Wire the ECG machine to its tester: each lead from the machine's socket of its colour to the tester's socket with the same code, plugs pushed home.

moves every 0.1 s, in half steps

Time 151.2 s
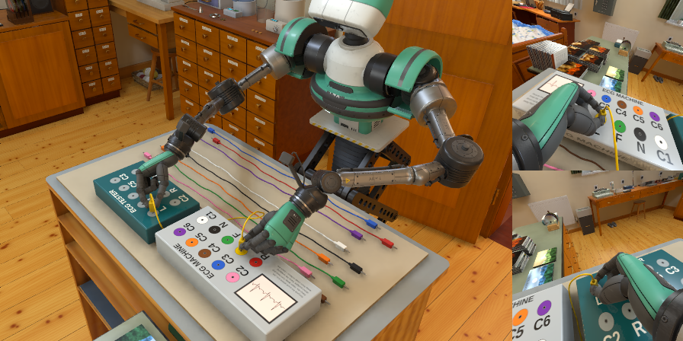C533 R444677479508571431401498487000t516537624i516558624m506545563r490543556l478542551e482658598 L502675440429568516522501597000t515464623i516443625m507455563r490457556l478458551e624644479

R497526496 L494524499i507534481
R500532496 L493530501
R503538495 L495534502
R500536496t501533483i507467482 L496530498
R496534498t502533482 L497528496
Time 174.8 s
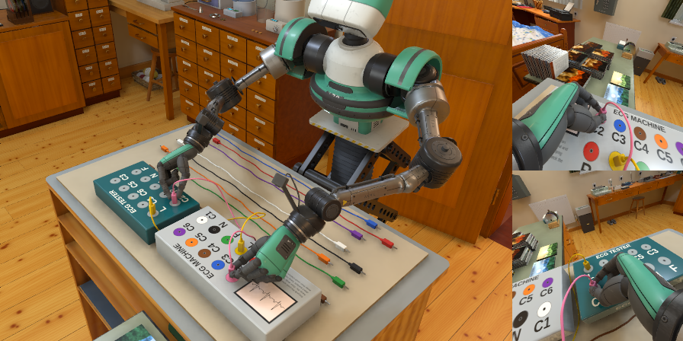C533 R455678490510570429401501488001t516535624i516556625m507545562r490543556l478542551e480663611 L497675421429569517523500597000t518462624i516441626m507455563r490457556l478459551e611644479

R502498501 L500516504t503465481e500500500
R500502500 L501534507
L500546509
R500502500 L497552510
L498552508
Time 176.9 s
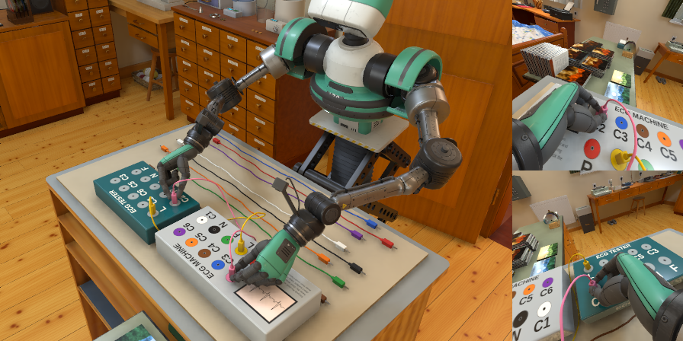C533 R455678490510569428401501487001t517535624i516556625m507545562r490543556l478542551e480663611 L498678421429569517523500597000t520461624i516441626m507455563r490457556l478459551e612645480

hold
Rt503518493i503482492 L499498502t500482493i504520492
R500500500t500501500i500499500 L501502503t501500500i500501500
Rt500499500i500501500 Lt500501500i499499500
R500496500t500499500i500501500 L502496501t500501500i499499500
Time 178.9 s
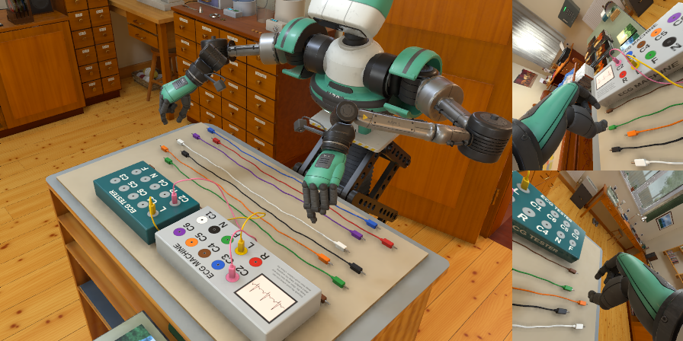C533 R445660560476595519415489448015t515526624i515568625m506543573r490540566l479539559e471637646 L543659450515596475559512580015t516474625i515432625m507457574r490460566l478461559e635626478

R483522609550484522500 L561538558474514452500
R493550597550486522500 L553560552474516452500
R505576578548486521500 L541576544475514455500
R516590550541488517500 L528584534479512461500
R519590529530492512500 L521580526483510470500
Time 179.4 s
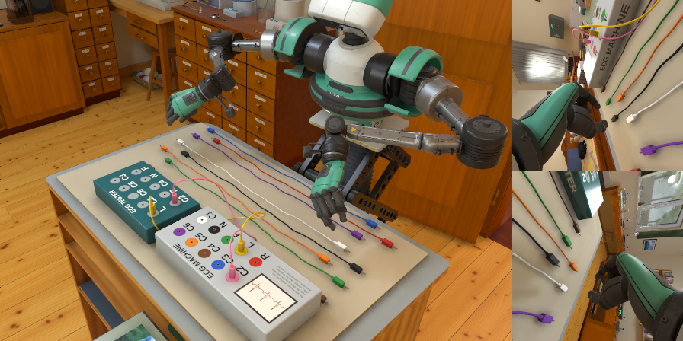C533 R445676582456575549424498435015t515526624i515568625m506543574r490540566l479539559e476636659 L555676460544576452571503570015t516474625i515432625m507457574r490460566l479461559e634630478

R519574516514496507500 L517566519492506480500
R514552511505498503500 L515548514497502492500e496510500
R510530507 L509530509
R505516503 L505514504
R502506501 L501506503500500500500
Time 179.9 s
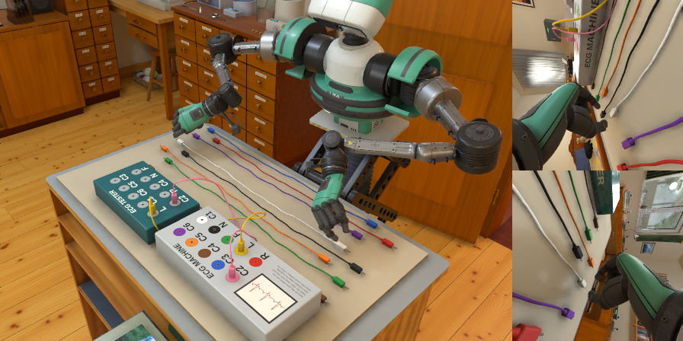C533 R447686584453572552425500434015t515526624i515568625m506543574r490540566l479539559e476639660 L558685463547572449573501569015t516474625i515432625m507457574r490460566l479461559e633633478

R500502500 L502504501
hold
R500500500
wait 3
R502508501 L500506500
R502516501 L501516498501498498500
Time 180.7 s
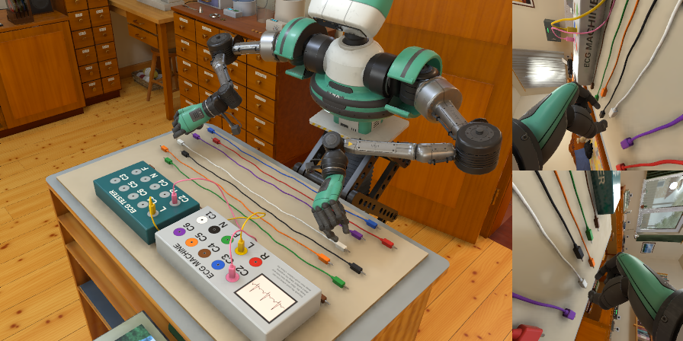C533 R447687584454572552425500434015t515526624i515568625m506543574r490540566l479539559e477640660 L558686463547572449573501569015t516474625i515432625m507457574r490460566l479461559e633634478

R501524498 L501524498
R501526498 L501526498500498500500
R500524500 L501522498
R499516502 L502516501
R502510501 L500510500
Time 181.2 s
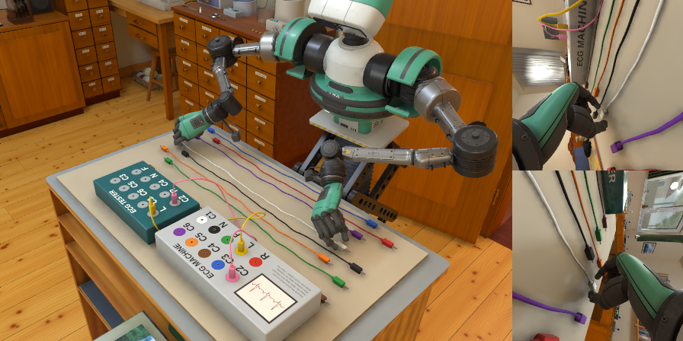C533 R447693584454572552425500434015t515526624i515568625m506543574r490540566l479539559e477642659 L558692463549572450572500570015t516474625i515432625m507457574r490460566l479461559e632636478

hold
L500502500
R500500500
hold
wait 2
Rt500502500i500497500 Lt499497500i500503500
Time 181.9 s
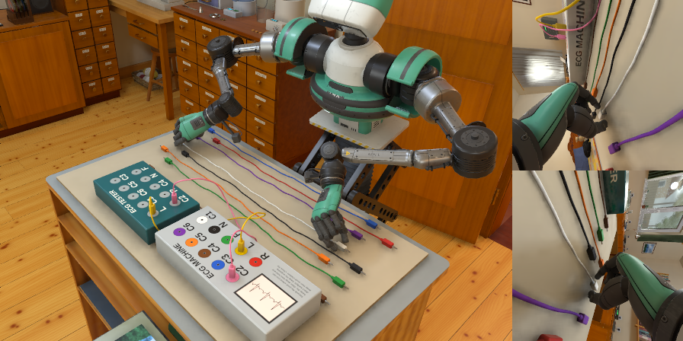C533 R448694584454572552425500434015t515526624i515568625m506543574r490540566l479539559e477642659 L558692463548572450572500570015t516474625i515432625m507457574r490460566l479461559e632636478

Rt500504500i500495500 Lt499494500i500506500
Rt500504500i500494500
Rt500504500i500494500 Lt500495500i501506500
Rt500503500i501494500 Lt500495500i501506500
Rt500503500i501494500 Lt500495500i501506500
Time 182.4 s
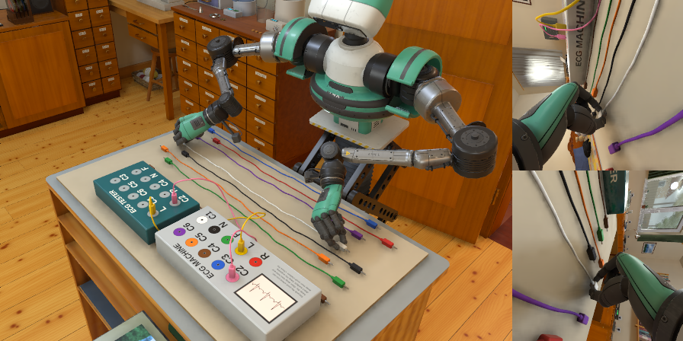C533 R448694584454572552425500434005t515531624i516559626m506543574r490540566l479539559e477642659 L558692463548572450572500570003t515467625i516441626m507456574r490460566l479461559e632636478

Rt500503500i501494500 Lt500497500
Rt500504500i500498499 Lt501490496i501511496m499500499r500500499
Rt501505499i501493498 Lt502479492i503520491m500500497r500500497l500500497
Rt502515495i503483493m500500498r500500498l500500498 Lt503472487i505527486l501500497
Rt503524490i505474488m500500497r500500497 Li505526487m500500497r500500497
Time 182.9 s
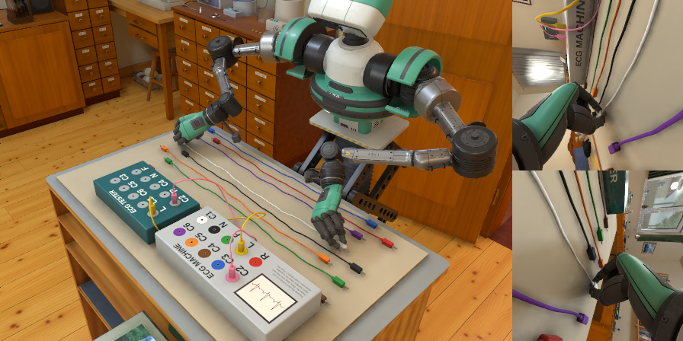C533 R448693584454572552425500434001t515534624i516556626m506543573r490540565l479539558e477642659 L558692463548572450572500570000t515465624i516443625m507456571r490460563l479461557e632636478

Rt503526488i505473486m500500497l501500497 Lt504472488i505526487m500500497r500500497l501499498
Rt503527489i506472486m500500497r500500497 Li505527487m500500497l500500498
Rt503526489m500500497r500500497l501501498 Lm500500497r500500497l500500498
Ri506472486m500500497l500500498 Lm500500497r500500497l500500498
Rm500500497r500500497l500500498
Lm500500497r500499498l500499498
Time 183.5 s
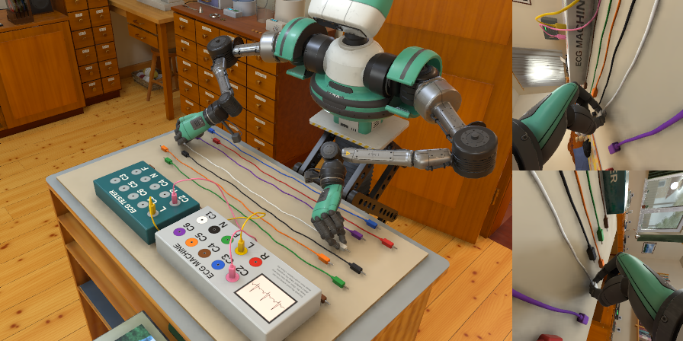C533 R448694584454572552425500434001t515534624i516556625m506544568r490540560l479540554e477642659 L558692463548572450572500570000t514464624i516443625m507456567r491460558l479460553e632636478

R500496500m500500497r500501497l500501498 L500496500500498500500
R500474500498502499500 L500474500501498503500
R498448495495502497500 L498444499502496505500m500499498r499499499l500499499
R492424474484506492500m500501498r500501499l500501498e491474496 L492412498507490519500
R483408452471510486500 L483394494510484534500
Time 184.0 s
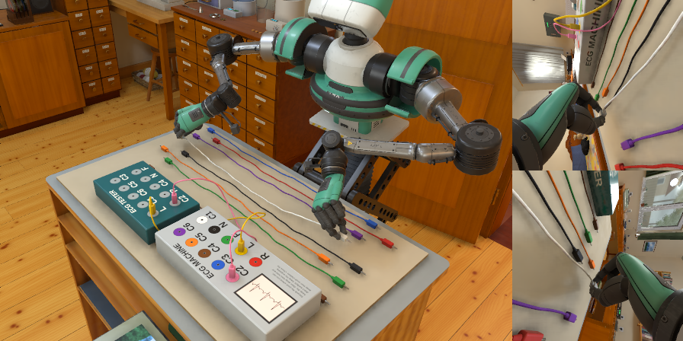C533 R447684582457576549424498435001t515534624i516555625m506544564r490541557l478541552e476639659 L557682463546576454569503572000t514464624i516443625m507455563r490459557l478459551e633633478

R477406433462512482500 L476390491513480542500r500498499e515464501
R474414425458514482500r499501499 L469396490514476545500e503466499
R474420421456514481500 L453406495514476545500
R476426417456514481500 L436422500514478545500
R478436412456514481500 L419446503514478545500
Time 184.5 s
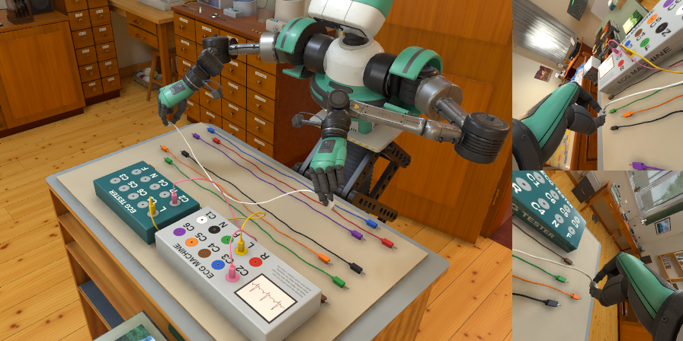C533 R441663561477595521415491448001t515534624i516555625m506545563r490542556l478542551e471637648 L546657462518594471548517586001t514464624i516443625m507455563r490457556l478458551e632626478

R480452404455514483500 L408470507514476545500
R483468396455514483500 L403484509514476545500
R489480395456514481500 L402488510513478546500e434508499
R490486393458514482500 L402490510513478546500
R490488391455514483500e503514435 L402488510513478546500
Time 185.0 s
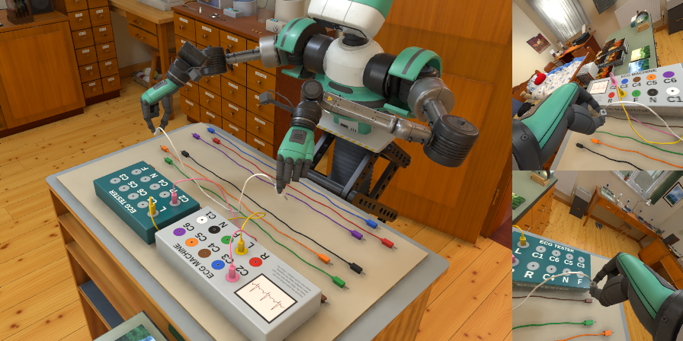C533 R438654532495599484407490464001t515534624i516555625m506545563r490542556l478542551e469641629 L518652464483597483521520596001t514464624i516443625m507455563r490457556l478458551e614628477

R490490391455514483500 L403490513513478546500
R492490392455516483500 L403490513513476546500
R492492392455516483500 L403492513514476545500
R490496393455516483500 L402496510513478546500
R489520399457514484500 L406514510513478546500t505472488e441526525
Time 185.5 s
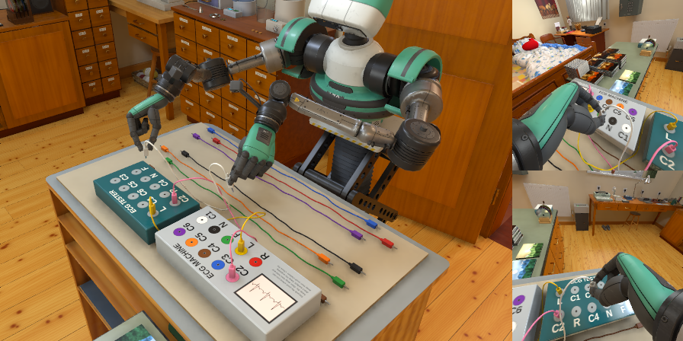C533 R436651501507584447402496481001t515534624i516555625m506545563r490542556l478542551e473645610 L491649467448584488493510599000t514464624i516443625m507455563r490457556l478458551e595634481

R492546412460514485500 L416538508512478544500e449532527
R494570444471510491500 L445564504509484533500e473542520
R494578475484506497500 L473578500506490520500e494546513
R496570494 L492570498504494511500e505538507
R498550499 L498552499500498504500e505524504
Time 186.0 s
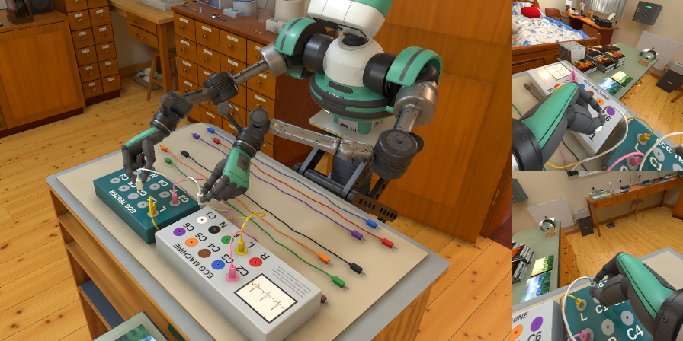C533 R435667487509570429401501488001t515534624i516555625m506545563r490542556l478542551e478654605 L477664468430570485479499598000t515464624i516443625m507455563r490457556l478458551e588644486

R500530500 L501530498
R500516500498500499500 L503516499
R500506500 L502506501
hold
L500500500
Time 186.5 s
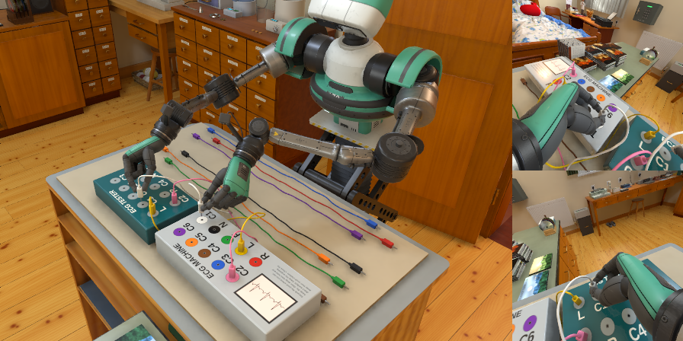C533 R434671487509569429401501488001t515534624i516555625m506545563r490542556l478542551e479656605 L477669468429569485479499598000t515464624i516443625m507455563r490457556l478458551e589646486

hold
hold
hold
R502502501502500505500 L504504502501500503500
R504506500503500508500 L504512502500500504500
R504510500 L504514502500500504500
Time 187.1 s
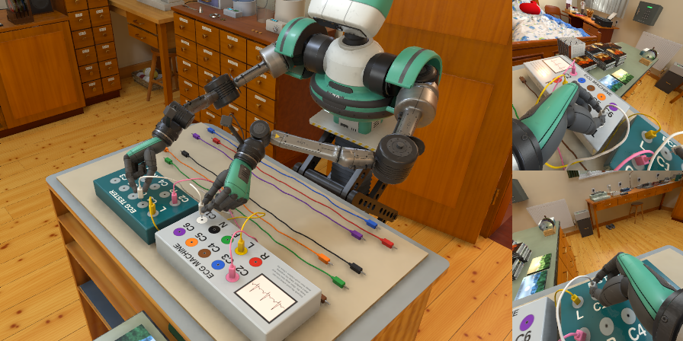C533 R435672487507571429401498488001t515534624i516555625m506545563r490542556l478542551e479657605 L477671468428568485479499598000t515464624i516443625m507455563r490457556l478458551e589647486

R502510501 L502512501
R499510502 L500508500t506473488
R499510502 L500510500
R502512501 L499510502
R503512499 L502512501
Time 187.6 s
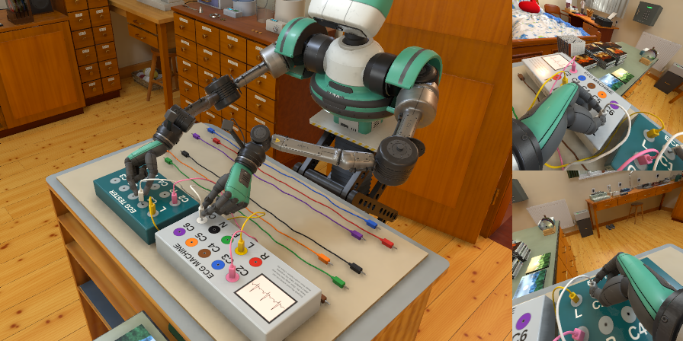C533 R435674488507570429401497488001t515534624i516556625m506545563r490542556l478542551e479658606 L477673468427567485479499598000t516464624i516443625m507455563r490457556l478458551e590648487

R500514500 L500512500
R500516500 L498512499
L497510501
hold
hold
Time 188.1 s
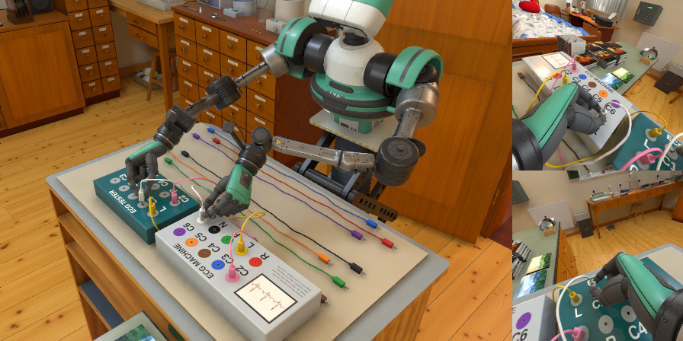C533 R435674488507570429401497488001t516534624i516555625m506545563r490542556l478542551e479658606 L478674468427567485479499598000t517464624i516443625m507455563r490457556l478458551e590649487

R501518498t503529487i506471485m500500499r500501499 Lt502473488
R502522496t503531485i506469483
R498522495
R495522497i506468483
R496522498
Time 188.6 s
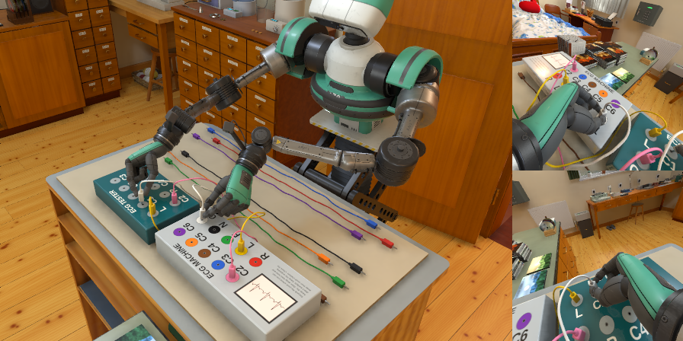C533 R435675487507570428401497488001t516535623i517556626m506545563r490543556l478542551e480658605 L478674468427567485479499598000t517464624i516443625m507455563r490457556l478458551e590649487

R498522499
hold
hold
R500514500
R500508500e496492500
R499498497 Lt501473489
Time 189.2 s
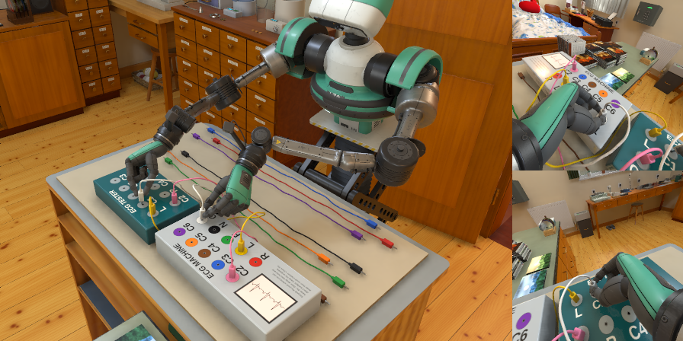C533 R435674487507570429401497488000t516535623i517556626m506545563r490543556l478542551e479658606 L478674468427567485479499598000t517464624i516443625m507455563r490457556l478458551e590649487

R501490498503500499500
R501486498t503530486i506467481
R500484500
R499490502
hold
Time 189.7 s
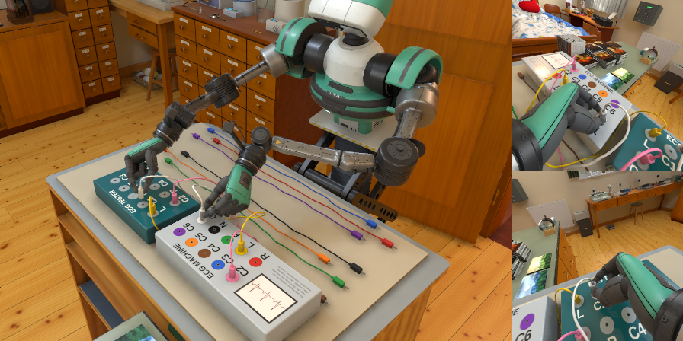C533 R435672487507571430401498488000t513535623i517556626m506545563r490543556l478542551e479656605 L477674468427567485479499598000t516464624i516443625m507455563r490457556l478458551e590649487

Rt507529487
hold
hold
hold
hold
R498502499t508530486
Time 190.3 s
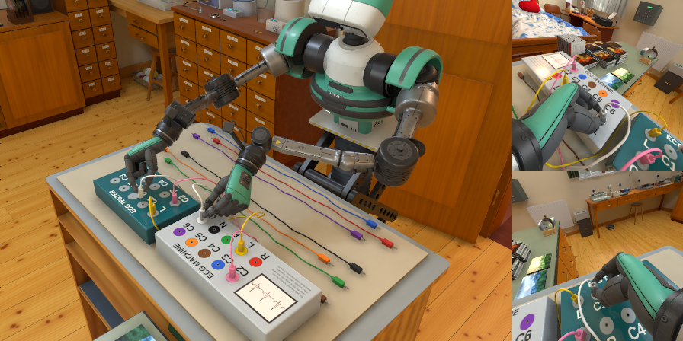C533 R435672487507571430401498488000t512535623i517556626m506545563r490543556l478542551e478656605 L477674468427567485479499598000t516464624i516443625m507455563r490457556l478458551e590649487

hold
hold
hold
R501504498500500491500t509530486i506468482
R504510497499500484500
R503512499498500486500
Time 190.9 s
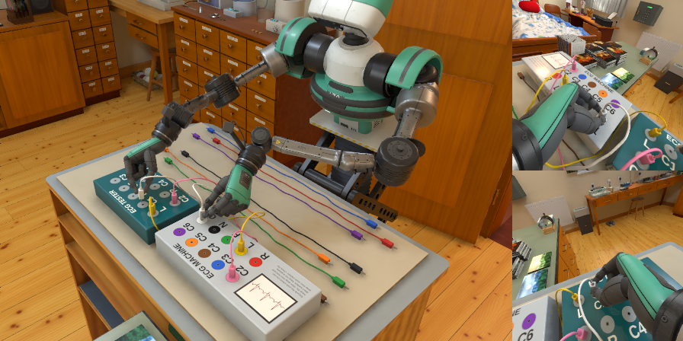C533 R435673487511570429401503488000t514535623i516556626m506545563r490543556l478542551e479656605 L477674468427567485479499598000t516464624i516443625m507455563r490457556l478458551e590649487

R500512500
R497512501
R496512500
R496512500
R498512499
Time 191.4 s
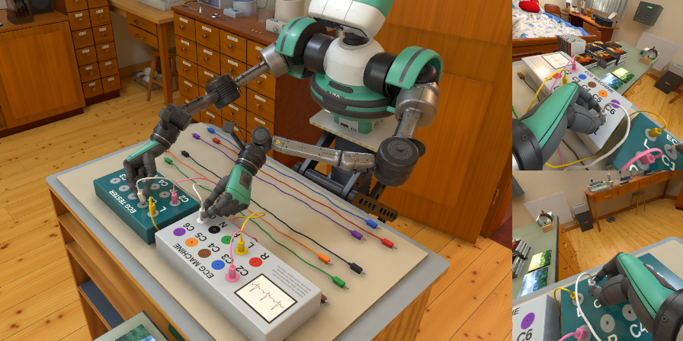C533 R435675487513569429401506488001t520535623i516556626m506545563r490543556l478542551e479657605 L477674468427567485479499598000t516464624i516443625m507455563r490457556l478458551e590649487

Rt501530486
hold
hold
R501500498t499530486 Lt501473488
R501492498
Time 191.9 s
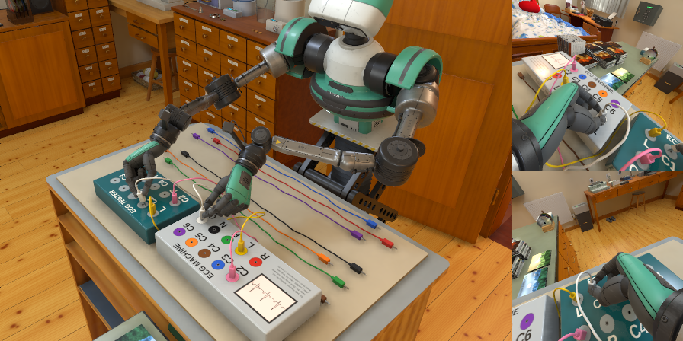C533 R435675487513569429401506488000t520535623i516556626m506545563r490543556l478542551e479657605 L477674468427567485479499598000t516464624i516443625m507455563r490457556l478458551e590649487

R501486498
R498484499
R497488501
hold
Rt499530487i507467482
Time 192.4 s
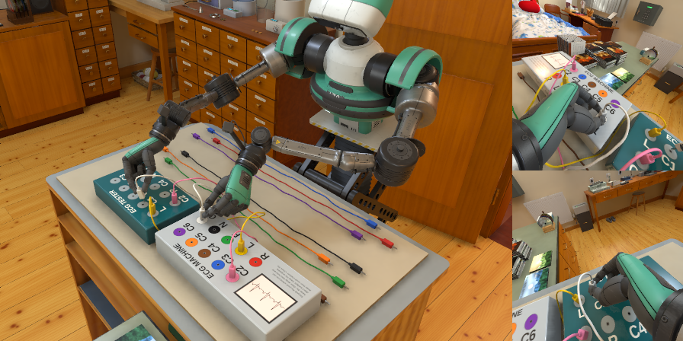C533 R435672487513569429401506488000t519535623i516556626m506545563r490543556l478542551e479656604 L477674468427567485479499598000t516464624i516443625m507455563r490457556l478458551e590649487

R500498500
hold
hold
hold
hold
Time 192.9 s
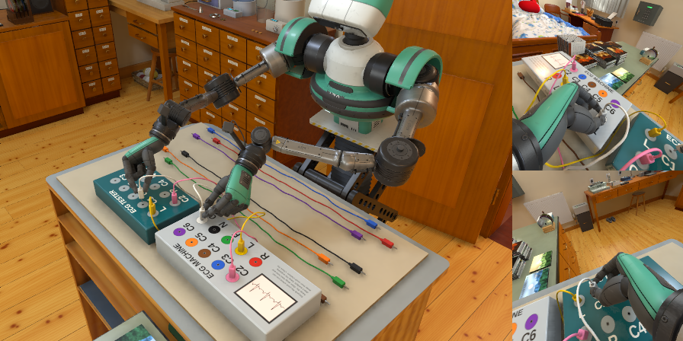C533 R435672487513569429401506488001t514534624i516555626m506545562r490543556l478542551e479656604 L477674468427567485479499598000t516464624i516443625m507455563r490457556l478458551e590649487

Rt505531486
hold
hold
R503502499503500499500
R507504499504500500500
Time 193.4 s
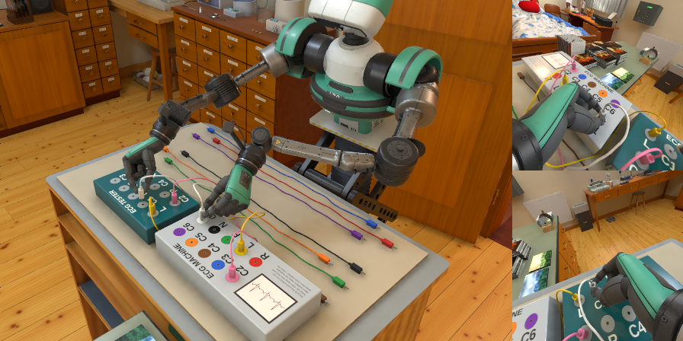C533 R435672487513570430401506488001t513534624i516555625m506545562r490543556l478542551e479656604 L477674468427567485479499598000t516464624i516443625m507455563r490457556l478458551e590649487

R507506499
R502510501502500501500
R500510500t507532485
R498510499
R498512499
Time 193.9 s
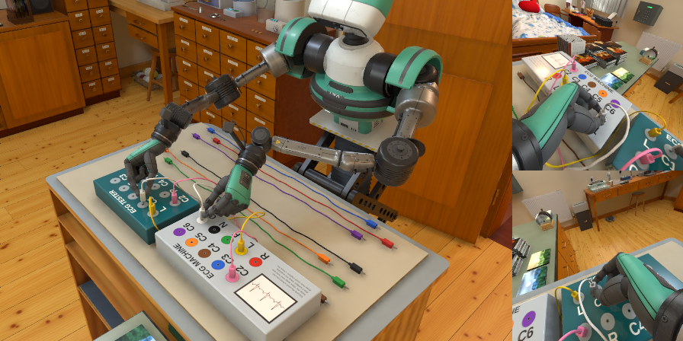C533 R436674487512571431401506488001t513534624i516555625m506545562r490543556l478542551e479656604 L477674468427567485479499598000t515464624i516443625m507455563r490457556l478458551e590649487

R497514501
R498514499
R498512499
R500512500
hold
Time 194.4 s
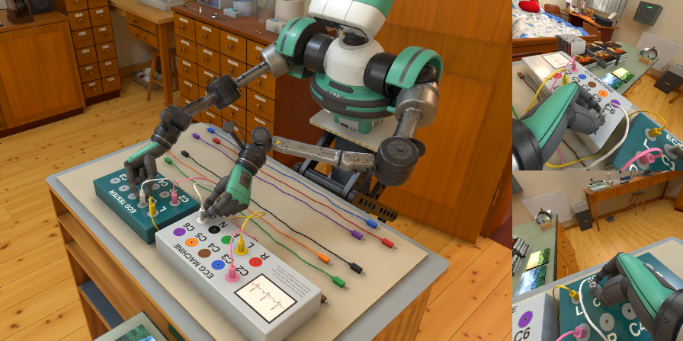C533 R435676487512571430401506488001t514534624i516555626m506545562r490543556l478542551e479657604 L477674468427567485479499598000t515464624i516443625m507455563r490457556l478458551e590649487

Lt500474488i505528486
hold
Rt508533484i507467481 L498506499t501469486i506532483
R498510499t508535483i507466479 L497508501t503466484i506535480
R498514499i508465479 L497514501t504466483i506535479
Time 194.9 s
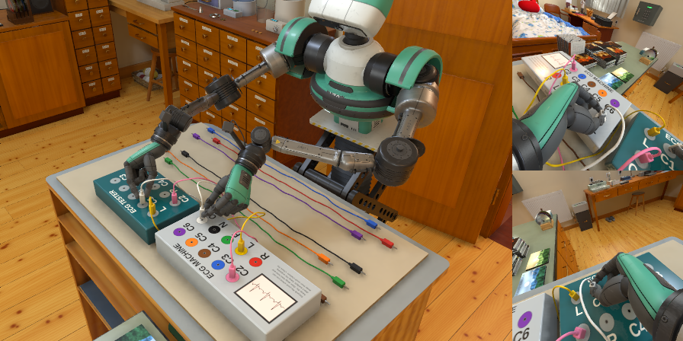C533 R435676487512571430401505488001t515534624i517555625m506545562r490543556l478542551e479657604 L477674468427567485479499598000t513464624i517443625m507455563r490457556l478458551e590649487

R499520497 L497522501t505466483
R497528496 L496530500
R500534496 L493536501
R501538494 L490542502t506465482
R499536493 L494542499
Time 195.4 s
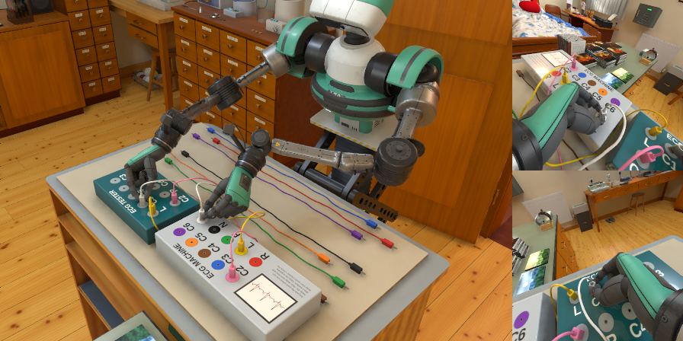C533 R435678487512570430401505488001t517534624i516555625m506545562r490543556l478542551e480658604 L477676468426566484478499598000t516463623i517442626m507455563r490457556l478458551e590650488

R498530495t503535482 L496534498
R496530494 L495530496
R495530491 L492530494
R497530488 L488530497e493498501
R500530487e501498494 L487530498e492498503
